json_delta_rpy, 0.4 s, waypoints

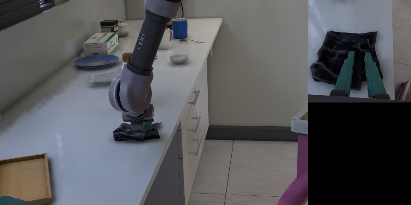R 817 59 841, 37 -64 -68, -87 -48 -2, 20. Camera -44 1128 1394, 57 -75 -33, -81 -59 -6

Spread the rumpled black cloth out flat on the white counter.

{"arm": {"position": {"x": -0.4, "y": 0.1, "z": -0.7}, "rotation": {"roll": 0.3, "pitch": -0.3, "yaw": 0.0}, "grip": 0.06}}
